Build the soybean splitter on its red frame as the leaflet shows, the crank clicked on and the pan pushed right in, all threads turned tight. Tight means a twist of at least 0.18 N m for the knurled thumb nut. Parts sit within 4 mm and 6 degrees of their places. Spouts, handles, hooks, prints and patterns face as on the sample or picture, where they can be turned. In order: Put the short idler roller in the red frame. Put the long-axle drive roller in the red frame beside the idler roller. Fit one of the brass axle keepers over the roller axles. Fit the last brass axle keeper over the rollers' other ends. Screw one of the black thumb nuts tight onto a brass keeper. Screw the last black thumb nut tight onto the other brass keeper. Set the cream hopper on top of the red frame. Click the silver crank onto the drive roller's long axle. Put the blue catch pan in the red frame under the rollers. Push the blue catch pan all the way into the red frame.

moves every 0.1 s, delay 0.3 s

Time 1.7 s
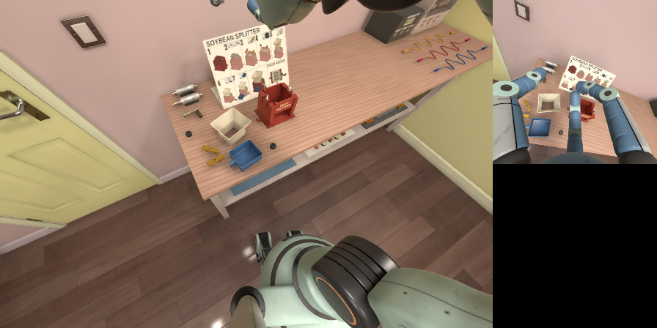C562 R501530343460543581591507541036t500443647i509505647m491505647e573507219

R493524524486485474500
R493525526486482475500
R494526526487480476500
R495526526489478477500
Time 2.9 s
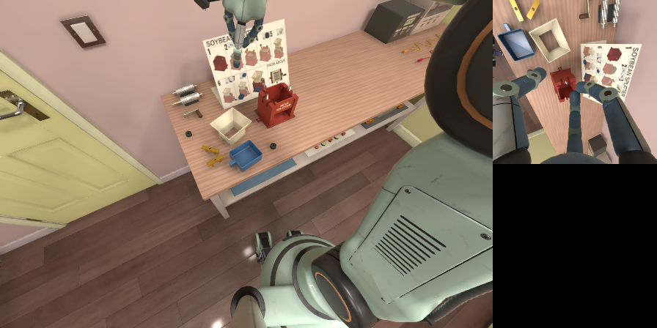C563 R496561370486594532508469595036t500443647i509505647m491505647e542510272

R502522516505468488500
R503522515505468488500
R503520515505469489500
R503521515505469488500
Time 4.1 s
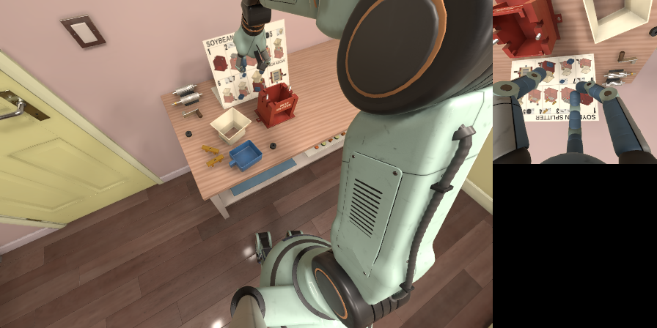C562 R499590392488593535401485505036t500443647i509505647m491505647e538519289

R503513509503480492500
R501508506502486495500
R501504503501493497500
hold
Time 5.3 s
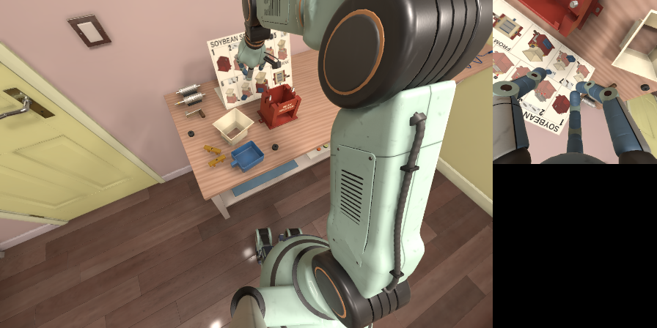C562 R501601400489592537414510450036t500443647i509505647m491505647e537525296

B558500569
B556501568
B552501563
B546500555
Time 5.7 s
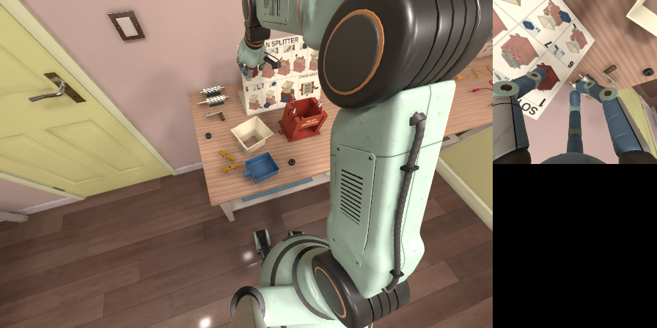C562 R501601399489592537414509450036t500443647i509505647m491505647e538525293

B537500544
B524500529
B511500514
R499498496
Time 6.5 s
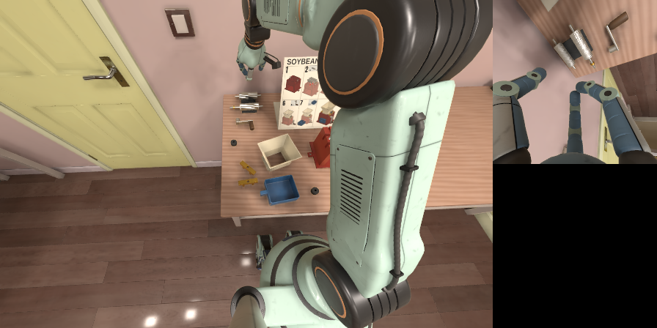C562 R501601399489592537414510450036t500443647i509505647m491505647e536525296

hold
hold
R500503502500496498500
R499506505501491496500
R498512510502484493500
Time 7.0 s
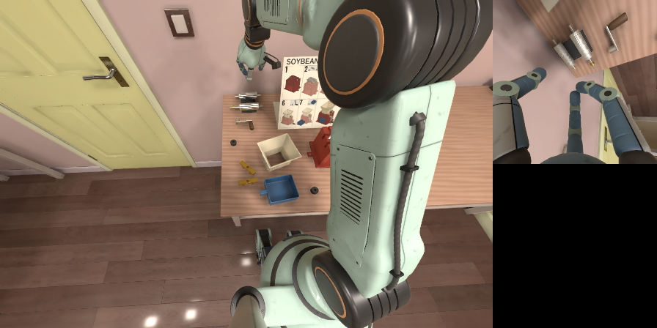C562 R501601399489592537414509450036t500443647i509505647m491505647e536525296

R497517514503476491500
R497522518503470488500
R498525520502468487500
R500532521500467486500
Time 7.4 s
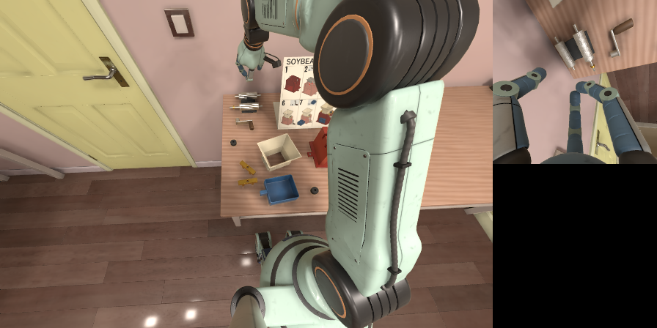C562 R500604401489592536422515439036t500443647i509505647m491505647e536527298

R502537522498468485500
R503540521495471486500
R503540519493475487500
R503531514494482491500
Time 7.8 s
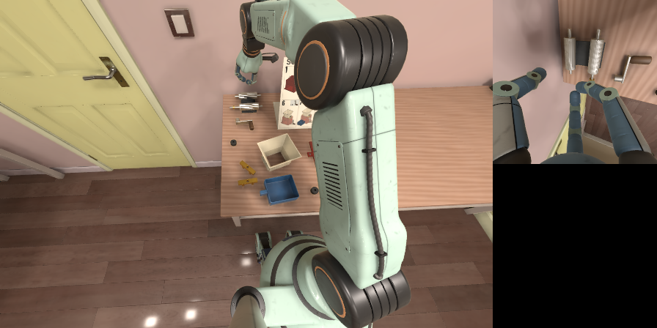C562 R500616410490594533463528411036t500443647i509505647m491505647e533538308

R502517508496490495500
R501506503
R500502500500499499500
R500500500
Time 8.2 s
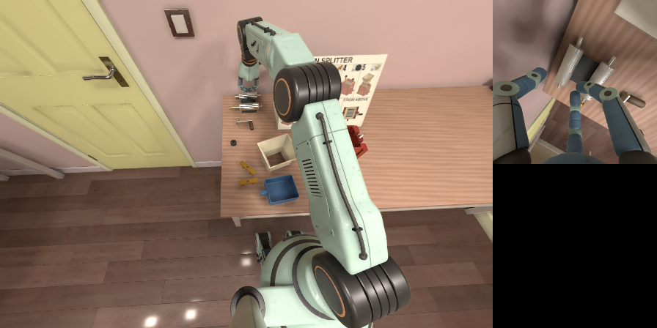C563 R501632417497598522504522403036t500443647i509505647m491505647e529560320

hold
R500501500
R500506501
R500513503500500501500
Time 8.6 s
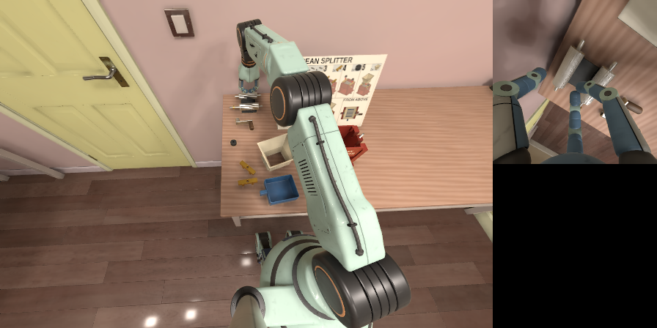C562 R501634418499598521508521402036t500443647i509505647m491505647e528564322

R500521504
R500525505
R500523505
R500520504
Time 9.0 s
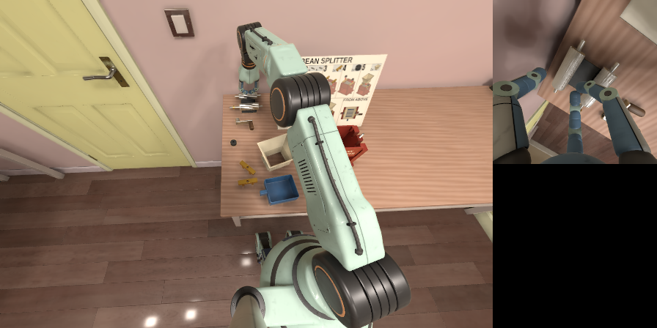C562 R501637418498598521508521402036t500443647i509505647m491505647e529566323

R500515503
R500512503
R500507502
hold
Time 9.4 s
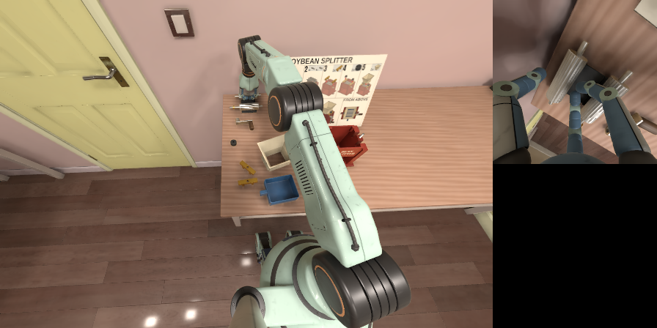C562 R501647420498598520508521402036t500443647i509505647m491505647e528573325

hold
Rt500506500i496497500m505497500
hold
Ri495497500
Rt500504499
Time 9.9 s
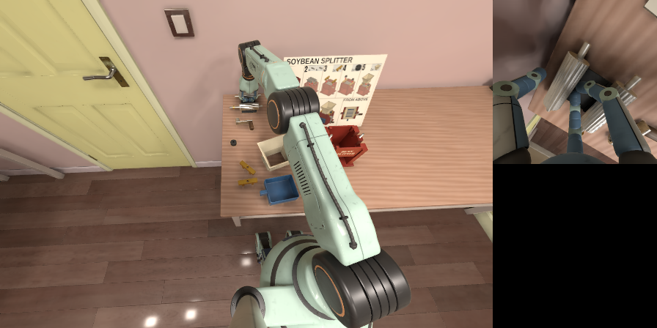C562 R501650421498598521508521402036t500443647i509505647m491505647e528576326

Rt500505500
Rt500505500
Rt500505500
Rt500505500
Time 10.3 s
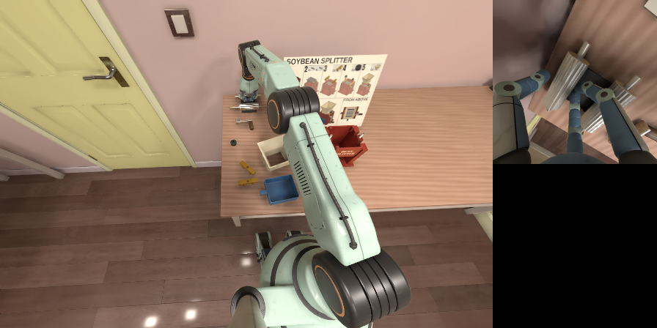C562 R501650421498598521508521402028t500449647i507503648m493503648e528575326

Rt500505500
Rt500504499i491496495m509496495
Rt500515496i479488485m521488485
Rt500526492i468482472m531482473
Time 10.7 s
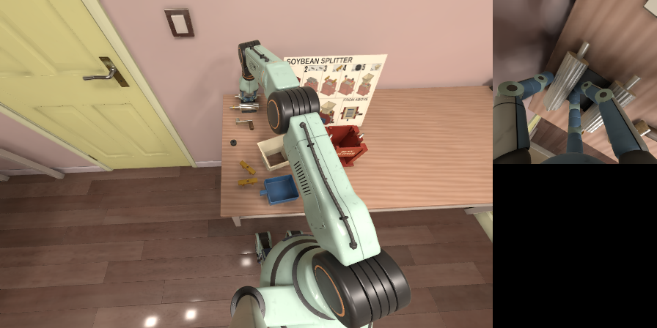C562 R501650421498598521508521402024t500455647i506503648m493503648e528575326

Rt500529490i466481467m534482468
Rt500529490i465481467m534482468
Ri466482468
hold
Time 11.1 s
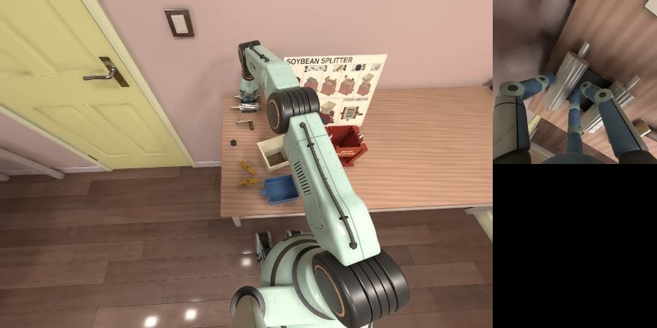C562 R501650421498598521508521402020t500458646i505501647m495501647e528576326

hold
R500493500
R500485499
R501475495501502501500
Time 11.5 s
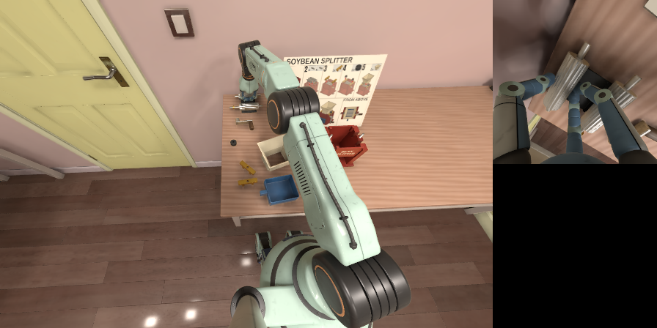C562 R501650421498598521508521402018t500458646i504501647m495501647e528576326

R502468488501506502500
R503463477502512504500
R504463466502518505500
R506461457502523507500
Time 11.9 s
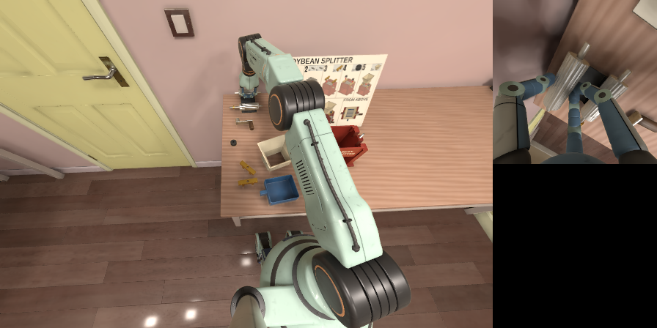C563 R502642419498598521505521402018t500459646i504502647m495501647e529571324

R506461454502525508500
R507462454501525509500
R509464455500525509500
R513466458500526509500
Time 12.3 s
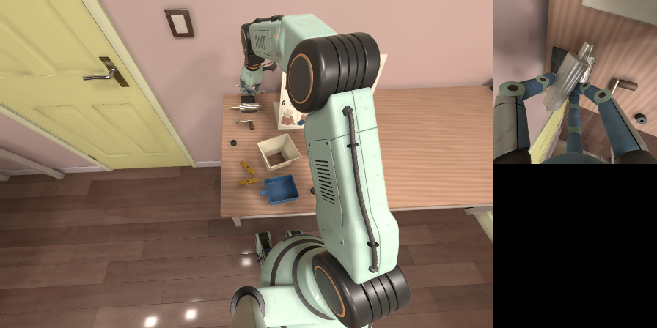C562 R504626404496596526474524406018t500459646i504502647m495501647e532542312

R515469462500526508500
R517471465499526508500
R519473468498526508500
R521474471498527508500
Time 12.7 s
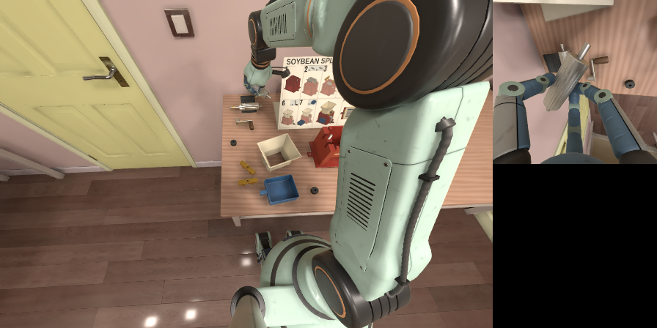C562 R509610386493595530438520424018t500459646i504502647m495501647e539521292

R522476472498527508500
R524478474498526508500
R526479476498526508500
R526480478498526507500
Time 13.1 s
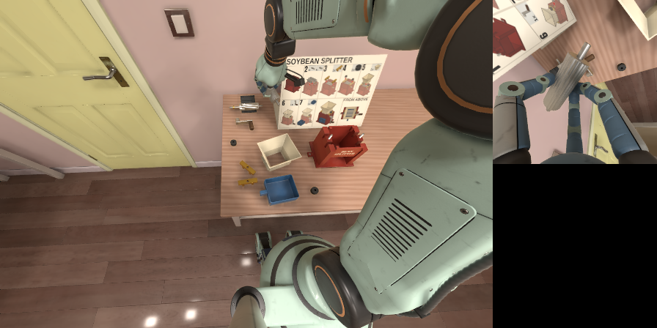C562 R517599372494595532411509455018t500459646i504502647m495501647e545511275

R527482479498526507500
R529486481499527508500
R530490483499526508500
R531495485499525507500
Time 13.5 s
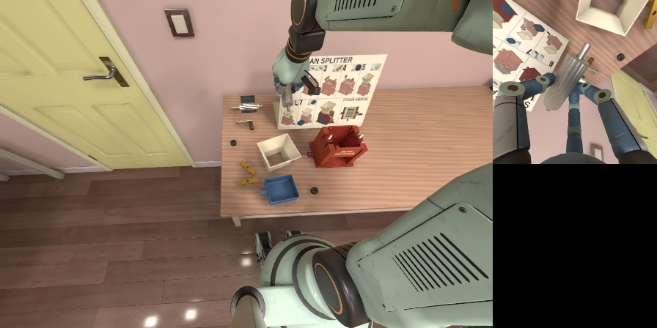C562 R528590361495595532400497493018t500459646i504502647m495501647e550506261

R533499487500526507500
R534503489501526508500
R535507491501526508500
R536512493501525508500
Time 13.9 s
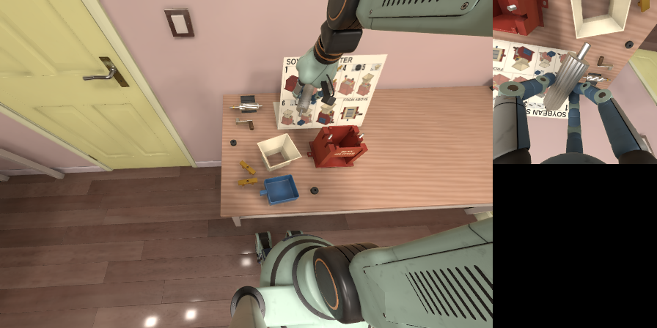C562 R542586354496594533407485533018t500459646i504501647m495501647e552503251

R538516494501525509500
R540519495501526509500
R542523497501526509500
R542527499502525510500
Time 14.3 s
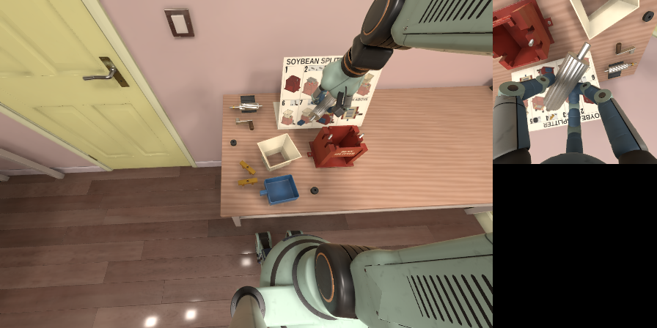C562 R558591351497593536430472565018t500459646i504501647m495501647e552503246

R542529500502525510500
R540529501502523509500
R535527502502519508500
R525520502502514505500
